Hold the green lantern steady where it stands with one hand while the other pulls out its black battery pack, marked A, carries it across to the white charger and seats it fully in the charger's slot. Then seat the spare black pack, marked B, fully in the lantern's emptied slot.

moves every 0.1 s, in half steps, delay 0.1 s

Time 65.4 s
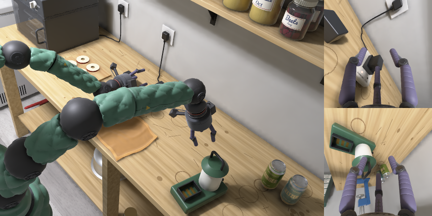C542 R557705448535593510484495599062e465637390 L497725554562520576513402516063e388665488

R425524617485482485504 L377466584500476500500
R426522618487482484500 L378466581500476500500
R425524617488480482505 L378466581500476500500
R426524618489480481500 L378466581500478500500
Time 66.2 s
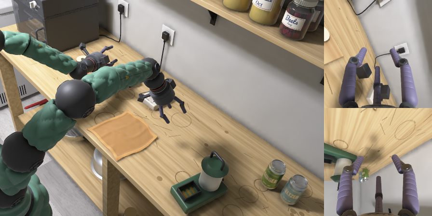C542 R533714485551586508464513592079e459638408 L458715579541520589508402518063e367656492

R426524618494474481504 L380466580500476500500
R426524618496474480500 L381466579500478500500
R428524617497472479504 L380466577500478500500
R428524617498470480500 L380464577500478500500
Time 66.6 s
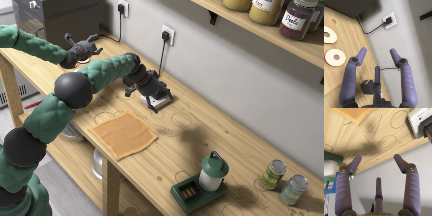C542 R521718505559580513453521586086e455641419 L439710592530520593506402519063e358653493

R428524617498470480503 L380462577500476500500
R426524618498468480500 L383466574500478500500
R426524618500468479503 L390468570500478500500
R426524618501468481500 L410472556500482500500
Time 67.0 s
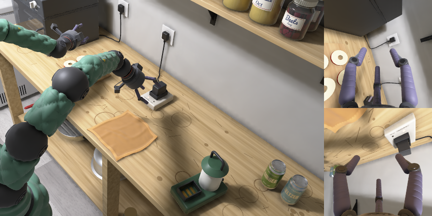C542 R511722521564574521443527578091e451645428 L422706603520520596504402520063e353651493

R428524617504466482500 L435478540
R428524617504466482500 L463486520500492500500
R428524617502464483500
R426524618502464483500
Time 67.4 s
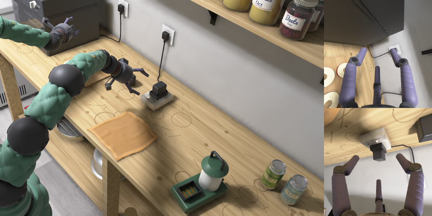C542 R499727541566567534433533566092e446651439 L412703610513521597502402520063e350650494

R426524618503462485503
R427524616506462485503
R432520608504464486503e475546559
R445516587503470489503
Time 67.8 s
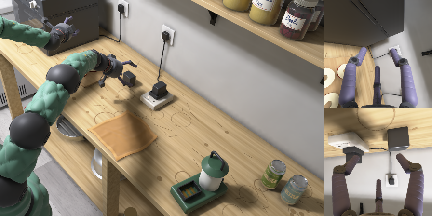C542 R485732562563560549423539550092e439661451 L411703610513521597502402520063e350650494

R461510562502478492500
R478504535
hold
hold
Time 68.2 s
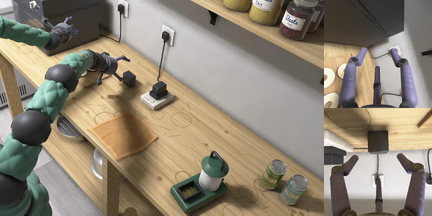C542 R480733570560558555420541544095e437664455 L411703610513521597502402520063e350650494

hold
hold
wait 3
R500496496
R503496494 L502496495
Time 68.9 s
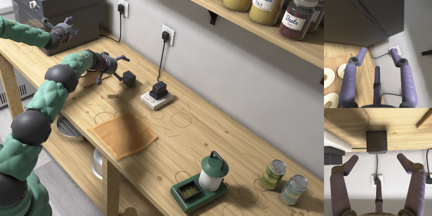C542 R480733571560558556420541543095e437664456 L411703610513520597502402520063e350650494

hold
R503496494
L502494495
hold
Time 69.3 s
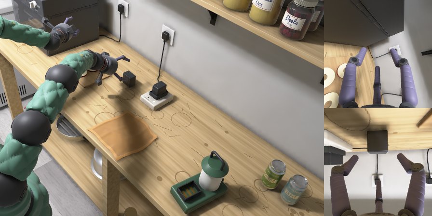C542 R480733570560558556420541543095e438664455 L412703610513520597502402520063e350650494

hold
hold
R505502502
R510510506
R520524516502500499500
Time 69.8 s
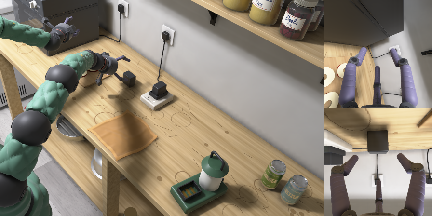C542 R481734571560558556420541543095e438664455 L412703609513520597502402520063e350649494

R530534525
R533540527
R533538527
R530534525
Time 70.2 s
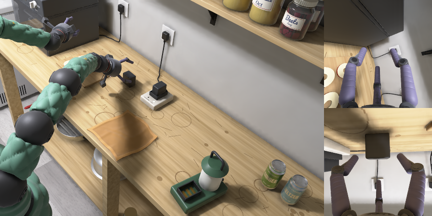C542 R485739575560557556420541544095e439670459 L412703609513521597502402520063e350649494

R526528522
R522522515
R516516509
hold
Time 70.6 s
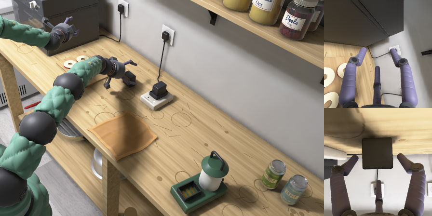C542 R489745579560557556420541544095e441679463 L412703609513521597502402520063e350649494

hold
hold
R499496498500500500460
R499498498500500500460
R499496498500500500460
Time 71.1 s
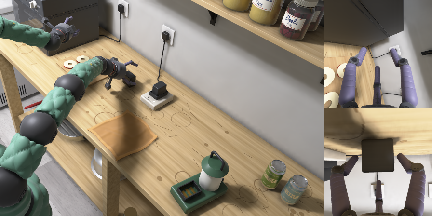C542 R490746579560557556420541544095e441680464 L412703609513520597502402520063e350649494

R500496496
R500496496500500500460
R500496496500500500460
R500496496500500500490
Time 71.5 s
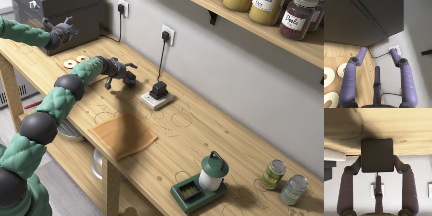C542 R490746580560557556420541543070e441680464 L412703609513520597502402520063e350649494

R500496496500500500490
R500496496502500499490
hold
hold
hold
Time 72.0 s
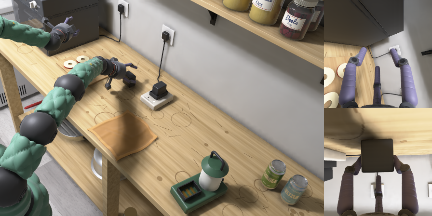C542 R490746579560557556420541544070e441680464 L412703609513520597502402520063e350649494

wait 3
R500488496
R502476492501502502500
R512458468501510502500
R523446437500518500500
R536446403500528500500
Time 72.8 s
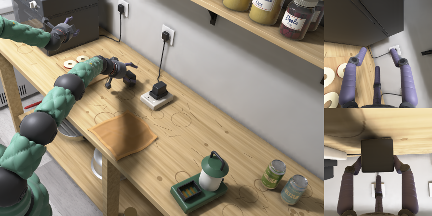C542 R490743578561557556420541545070e441678463 L412703609513521597502402520063e350649494

R544454377500536500500
R551460365500540500500
R554464358500542500500
R554466358500544500500
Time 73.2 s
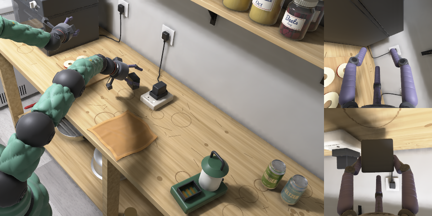C542 R498735559570557543431541560070e444664452 L412703609513520597502402520063e350649494

R555468356498544501500
R553470356498544501500
R553470356498544501500
R555472356500544500500
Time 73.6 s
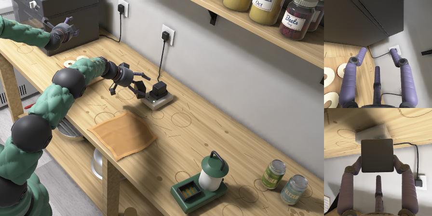C542 R506731540577557528444541572070e446658445 L412703609513520597502402520063e350649494

R554474354500544500500
R552476355500544500500
R552478353500544500500
R552480355500544500500
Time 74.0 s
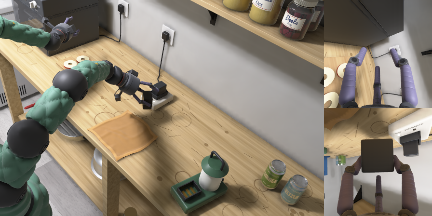C542 R516727515582557507465540584070e450652433 L412703609513520597502402520063e350649494

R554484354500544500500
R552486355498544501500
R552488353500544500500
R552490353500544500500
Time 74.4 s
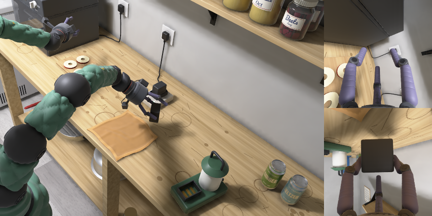C542 R524725495581557490483540590070e453649426 L412703609513520597502402520063e350650494

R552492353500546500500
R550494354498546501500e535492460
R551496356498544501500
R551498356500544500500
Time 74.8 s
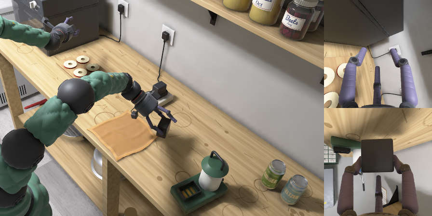C542 R532724472576557470505540591070e457647418 L412703609513520597502402520063e350650494

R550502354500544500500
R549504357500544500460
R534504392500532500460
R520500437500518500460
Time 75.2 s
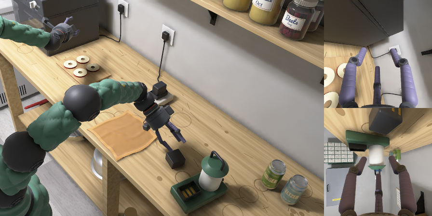C542 R542725447566558451529540587060e464647409 L412703609513520597502402520063e350650494

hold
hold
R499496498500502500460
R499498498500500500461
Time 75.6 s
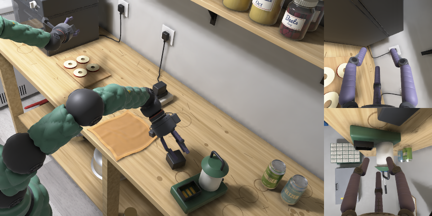C542 R544725442563557448534540585029e464647408 L412703609513520597502402520063e350650494

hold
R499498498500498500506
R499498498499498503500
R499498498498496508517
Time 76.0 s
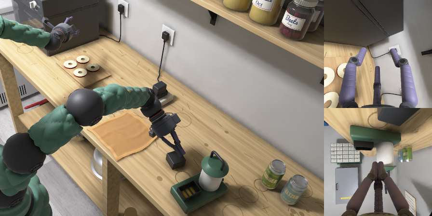C542 R544725442563558448534541585002e464647408 L412703609513520597502402520063e350650494

R498502501494494519500
R498504501492490527531
R499508503490486535500
R501510502488484541517
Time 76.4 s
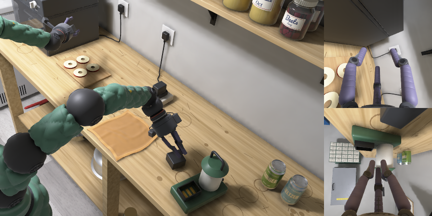C542 R544726442560561448528545585025e465647408 L412703609513520597502402520063e350650494

R501510502489482542500
R501510502489482542509
R499510503492480543500
R500510504494478542506
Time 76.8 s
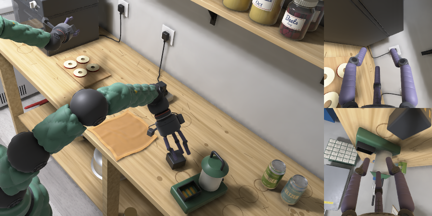C542 R544728443548571449505556583049e468648409 L412703609513520597502402520063e350650494

R500510504495476541500
R500510504497476540505
R500510504501474538500
R498510505502472540505
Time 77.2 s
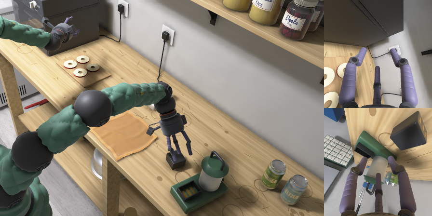C542 R544730443539578451484557580059e470649410 L412703609513520597502402520063e350650494

R500508504504470537500
R500510504504470537505
R500510504506468536500
R500508504508468535506
